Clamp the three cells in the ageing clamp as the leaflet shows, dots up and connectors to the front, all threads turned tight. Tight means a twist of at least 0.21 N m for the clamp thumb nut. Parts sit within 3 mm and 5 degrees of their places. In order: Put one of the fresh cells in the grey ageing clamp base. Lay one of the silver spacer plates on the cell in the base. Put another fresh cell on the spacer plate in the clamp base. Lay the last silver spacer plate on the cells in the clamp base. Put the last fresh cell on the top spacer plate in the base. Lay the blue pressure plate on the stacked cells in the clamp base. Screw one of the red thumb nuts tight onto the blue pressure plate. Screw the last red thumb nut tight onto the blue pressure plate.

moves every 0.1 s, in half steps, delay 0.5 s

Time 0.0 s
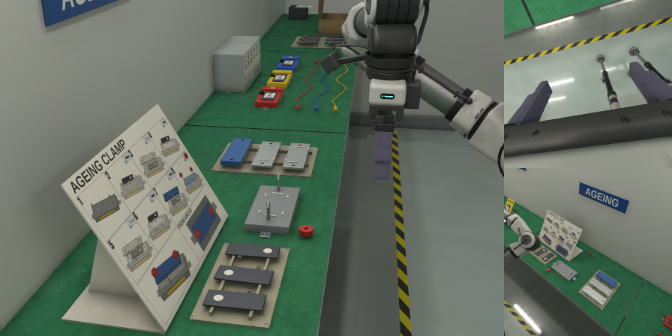C523 R545585457500600500521500598110e556559540

hold
B501498500
B504494500
B508488500
B513481500
B516475500
B520470500
B523466500
B525463501
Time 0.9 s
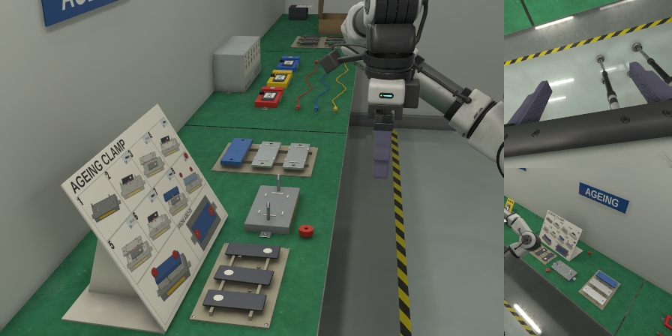C523 R544585459500600500521500598110e555559543

B527460501
B528458500
B529456500
B528457500
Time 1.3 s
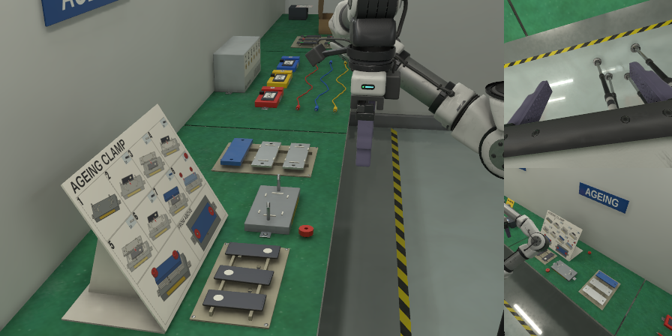C523 R539585472500600500521500598110e549559556

B528458500
B527460500
B525462500
B522466500
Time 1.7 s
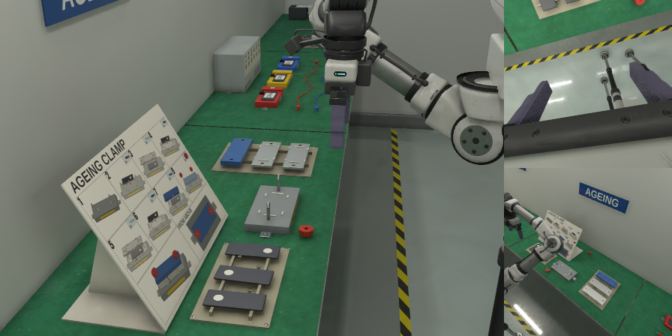C523 R531585492500600500521500598110e542559575

B519471500
B516476501
B512482501
B508488500
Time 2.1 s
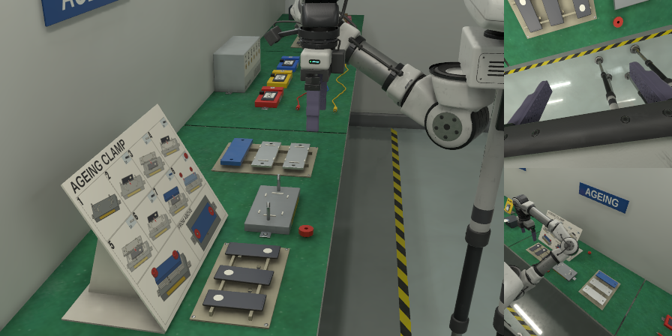C523 R523585513500600500521500598110e534559594

B504494500
hold
hold
hold
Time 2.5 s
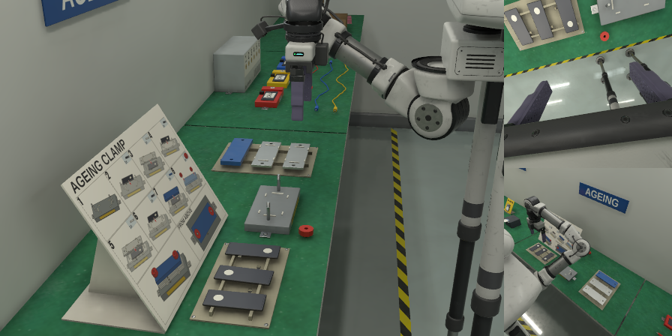C523 R519585522500600500521500598110e530559606

hold
R491516486500500500460
R481534468500500500460
R469556446500498500460
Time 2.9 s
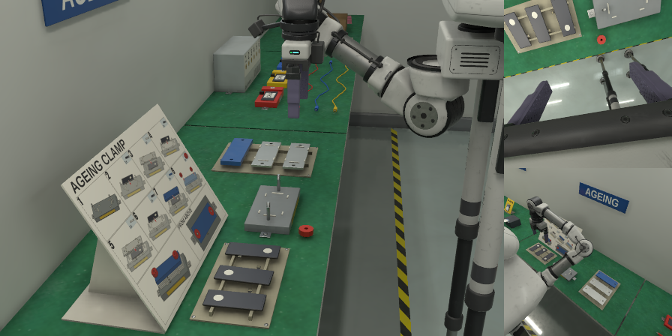C523 R519585524500600500521500598110e529559607

R460572432
R457582424500498500460
R456584420499498501469
R454586418
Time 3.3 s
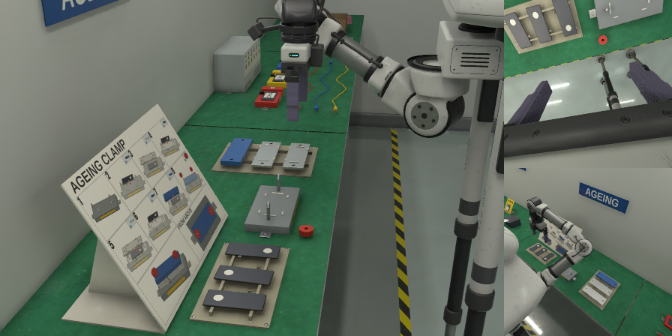C523 R516589519500600500521500598110e527560605

R453586417497498500500
R453586417
R453586417499498501500
R453588417499498501500
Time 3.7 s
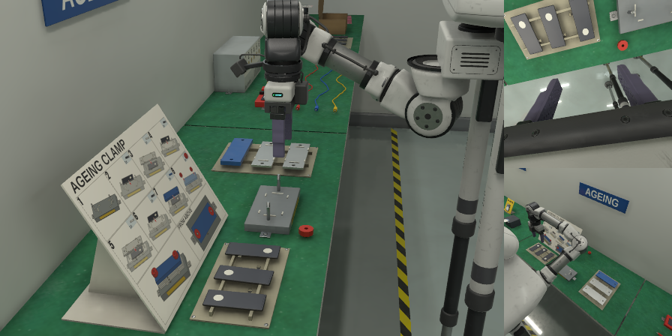C523 R508604506500600501519499598064e519565593

R453588420
R458590428499498501500
R466588441
R477574461
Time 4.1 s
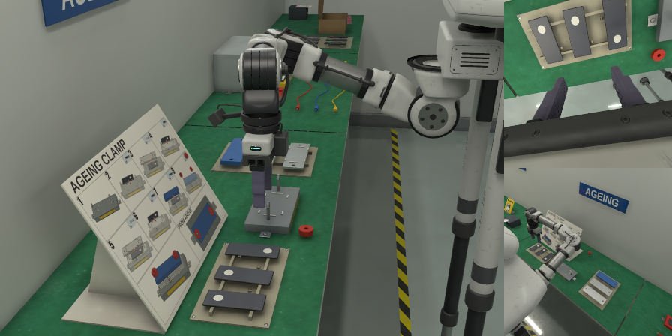C523 R497625487500600500518499598062e512574578

R487556479
R496532493
R499516499
hold
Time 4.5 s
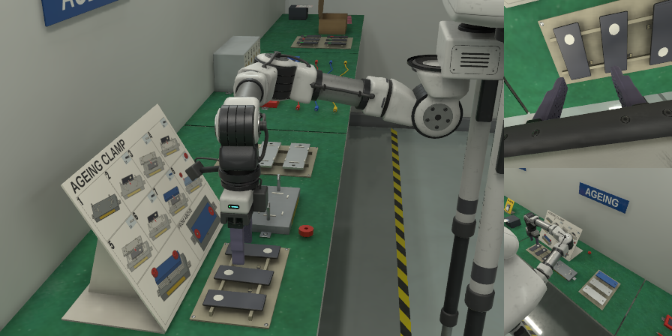C523 R490641474500600501517499599062e508584563

hold
R500500500
hold
hold
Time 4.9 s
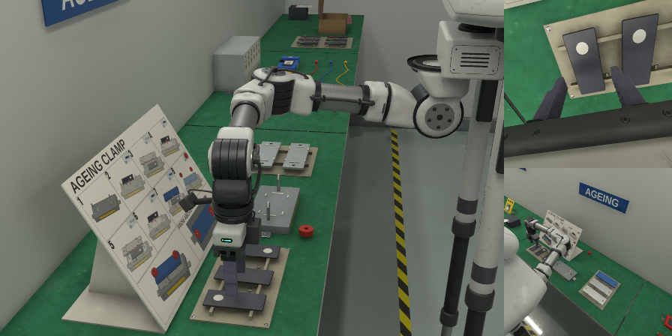C523 R489649472500600500517500599062e508588560

R501518499
R503534497500502500500
R503542497
R501536499
R500524500
hold
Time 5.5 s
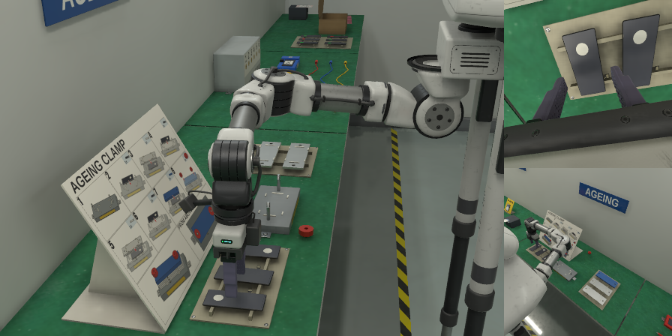C523 R489650472500600500517500599062e508589560

hold
R500498500499500499481
hold
hold
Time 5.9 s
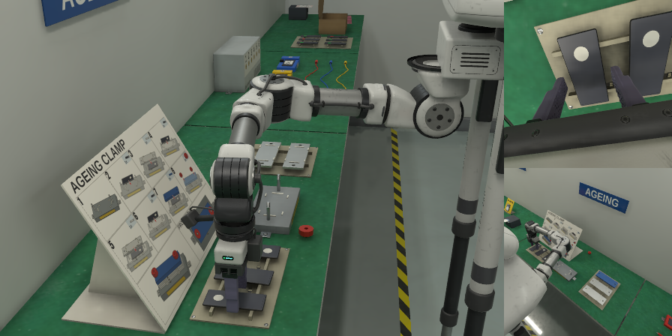C523 R489658471500600500518500598062e507592560

hold
hold
hold
hold
R500500500500500500495
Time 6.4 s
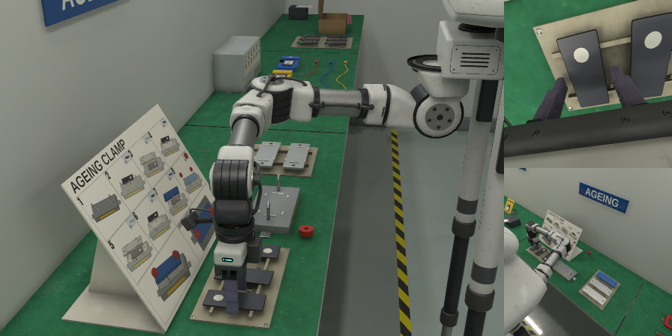C523 R489658471500600500518500598056e507592560

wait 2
R500474500
R500448506501504501500
R507426532501516501500
R515424565501532499500
R520446599500550500500
R525476623501562499500
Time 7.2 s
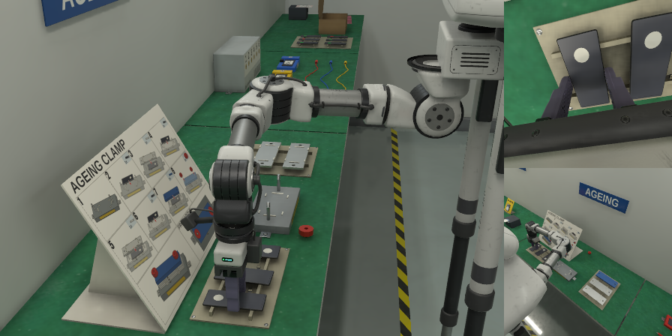C523 R489658471500600500518500598046e507592560

R528496634500566497500
R529500636500568497500
R529502636501570499500
R529504636501570499500
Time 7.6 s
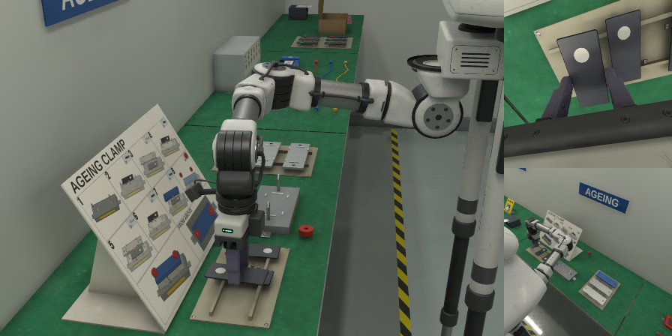C523 R491643480500600500533500594046e509583572

R528504634501568499500
R528502634501568499500
R528502634501568499500
R528504631501568499500
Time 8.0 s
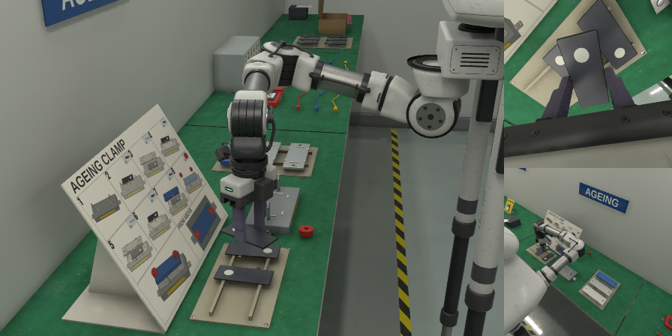C523 R497641507499600499572501569046e517579600

R528514623500564497500
R523526607501556499500
R513540569500536500500
R504546530500516500500
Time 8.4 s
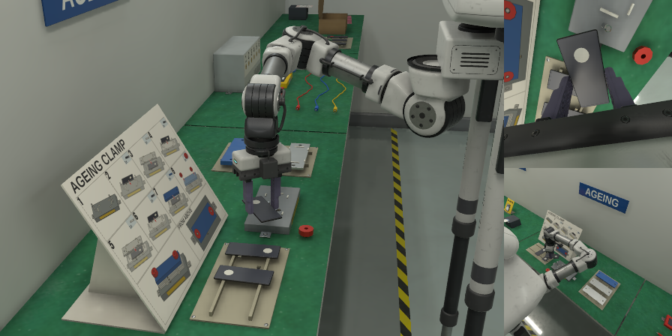C523 R502642535499600500596501526046e534575624

R501534507
R500518500
hold
hold
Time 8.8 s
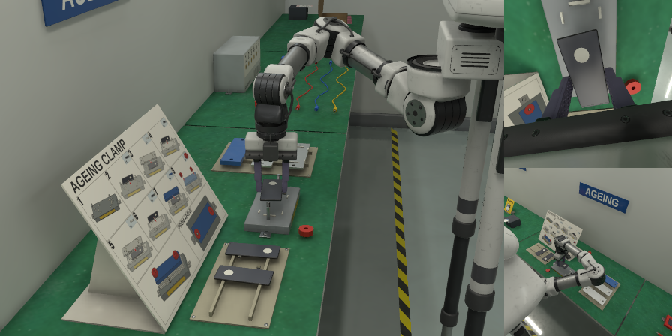C523 R508647560500600500598500482046e552576639

R500500500
hold
R500500500
hold
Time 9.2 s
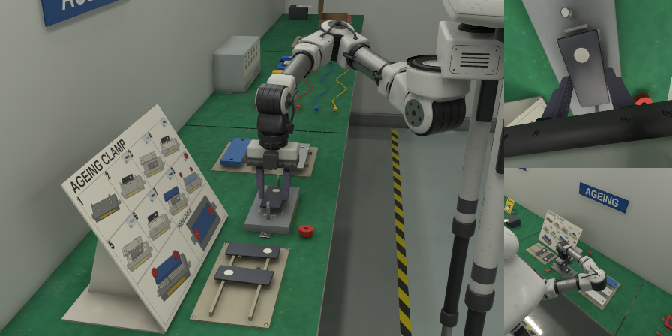C523 R508652561500600500598500480046e551578639

R500502500
R499510501
R499518501
R497520500
R500516500
R500508500
hold
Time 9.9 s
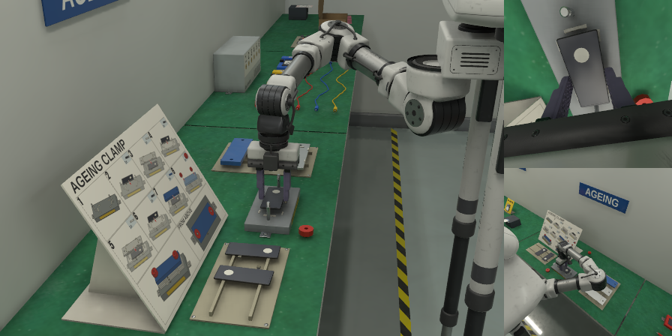C523 R508653561500600500598500480046e551578639

hold
R500502500500500500512
hold
hold
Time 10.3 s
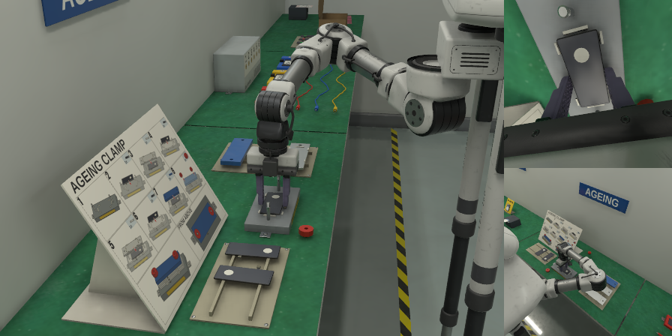C523 R508656561500600500598500481046e551580639

hold
hold
hold
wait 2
R500474500
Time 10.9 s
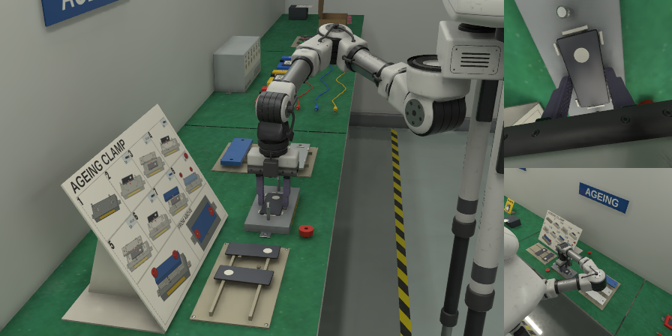C523 R508656561500600500598500481058e551580639

R501448504
R507428527
R513428555500500500513
R520452590
R528482614
R532500627
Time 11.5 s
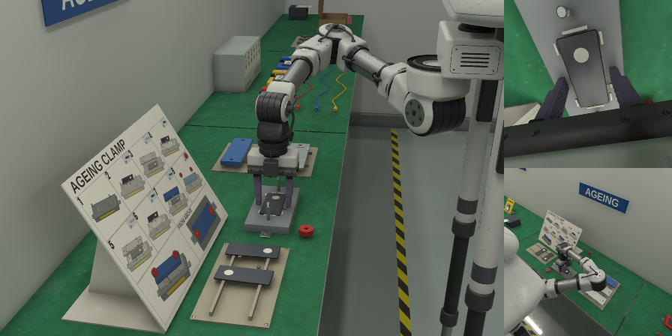C523 R508653561500600500598500481058e552577639

R532504627
R531504628
R531502628
R531502628
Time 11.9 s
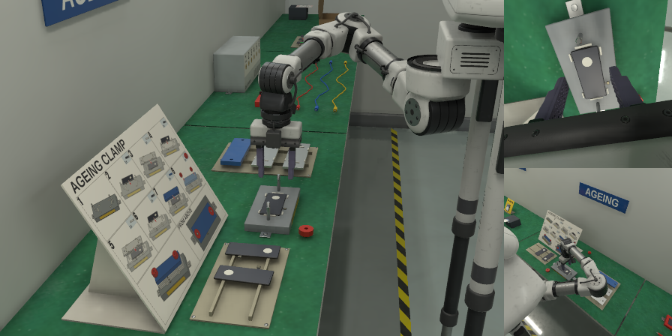C523 R511641575499600500598501480058e571575647

R529504627
R529512621
R526522610
R519534575
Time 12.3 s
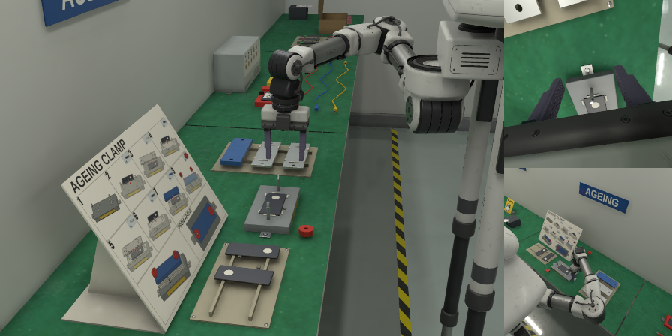C523 R518641602500600499598500480071e597580653

R509538540
R503530514
R499516504
hold
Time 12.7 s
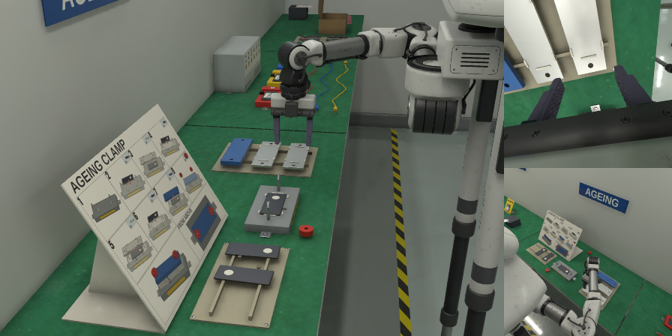C523 R525643628500600499598500480071e614584652

R499502499
hold
hold
hold
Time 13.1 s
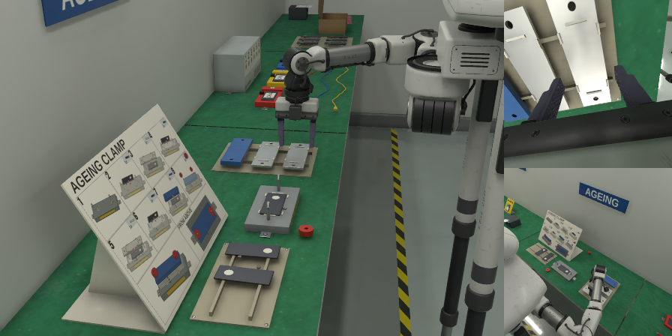C523 R527650636500600500598500480071e616588652

R501514501
R503530506
R501536504
R500532503
R500520500
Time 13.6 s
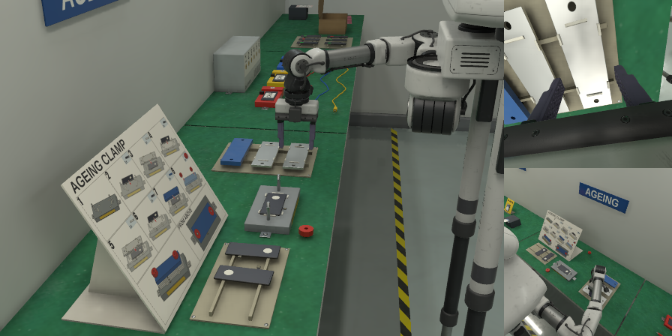C523 R527650636500600500598500480071e616588652

hold
hold
R500500500500500500474
hold
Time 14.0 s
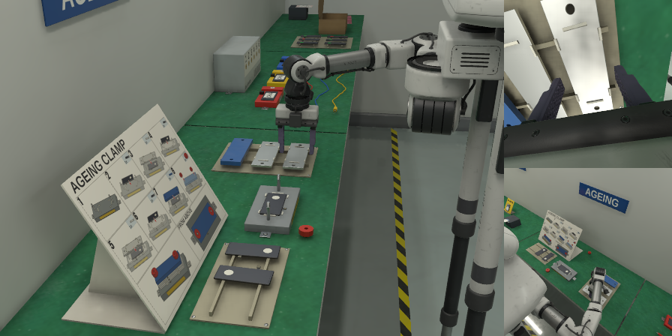C523 R527656636500600500598500480071e616591652

hold
hold
hold
hold
hold
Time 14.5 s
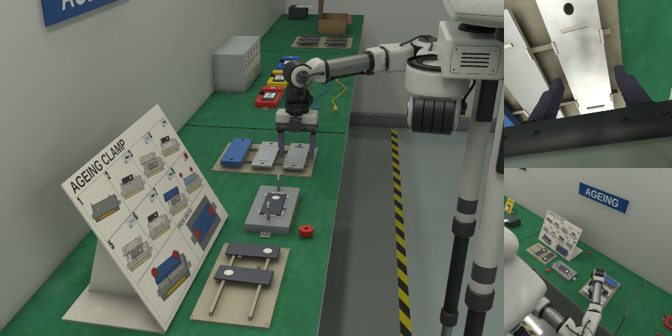C523 R527657636500600500598500480071e616591653

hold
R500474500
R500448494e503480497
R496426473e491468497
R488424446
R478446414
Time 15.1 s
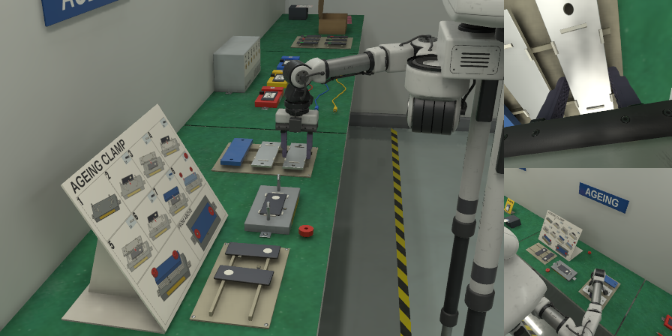C523 R527657636500600500598500480056e616591653

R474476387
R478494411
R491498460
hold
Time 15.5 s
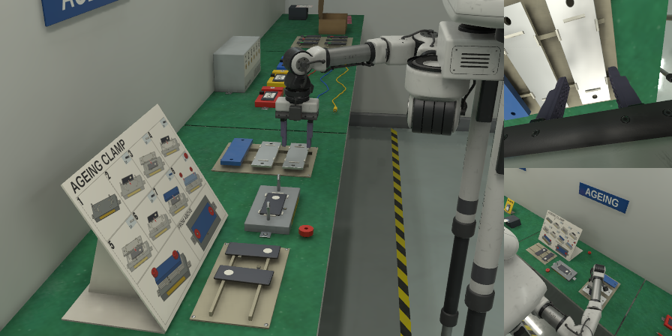C523 R526644631500600500598500480046e614585652

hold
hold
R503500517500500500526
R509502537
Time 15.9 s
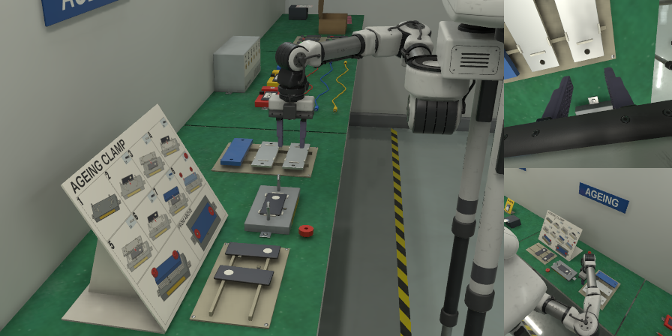C523 R522641614500600500598500480045e604581653

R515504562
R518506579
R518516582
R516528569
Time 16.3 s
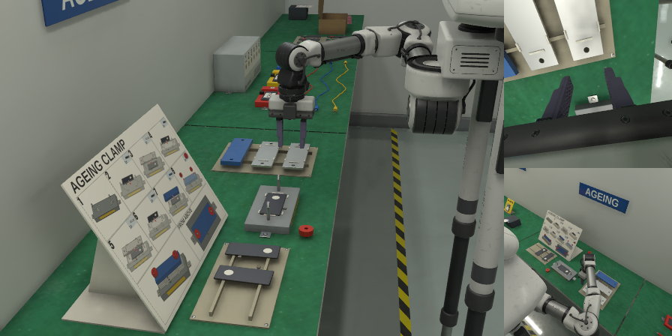C523 R522641616500600500598500480045e605581653

R510536544
R504534521
R501524507
R501512501
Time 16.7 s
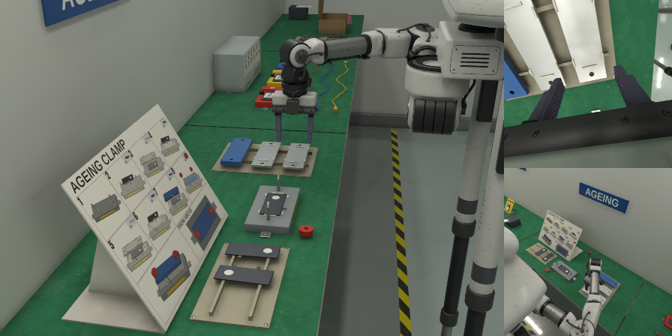C523 R526642630500600500598500480071e614584652

R500506500
hold
hold
hold
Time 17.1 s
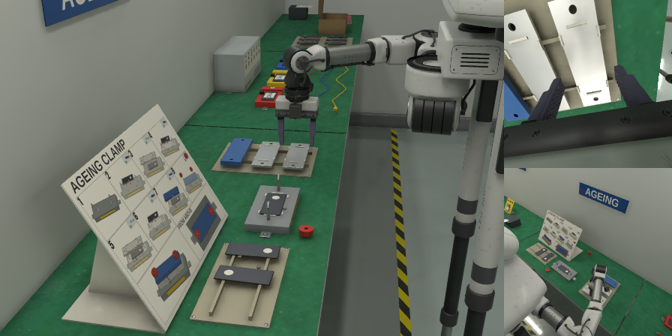C523 R527649636500600500598500480071e616588652

R499516499
R499532499
R500538497
R500532500
R500518500
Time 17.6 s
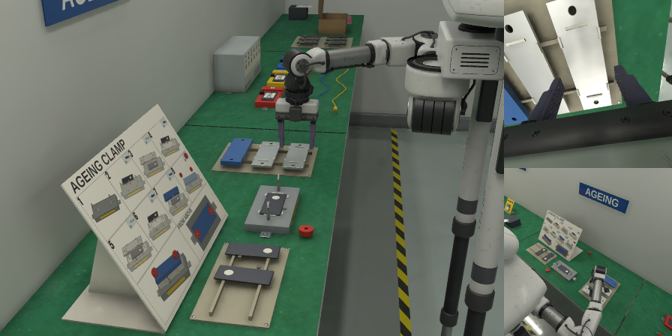C523 R527650636500600500598500480071e616588652

R500506500
hold
R500500500500500500474
hold
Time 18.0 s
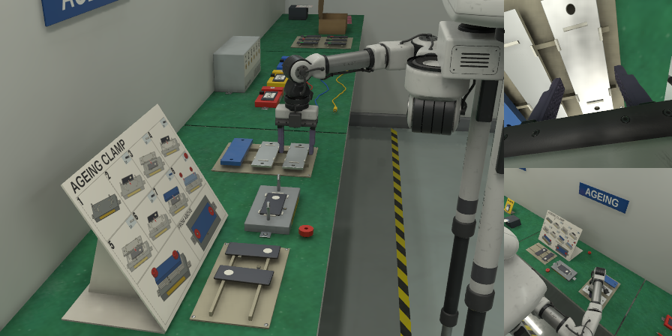C523 R527656636500600500598500480071e616592653

hold
hold
hold
hold
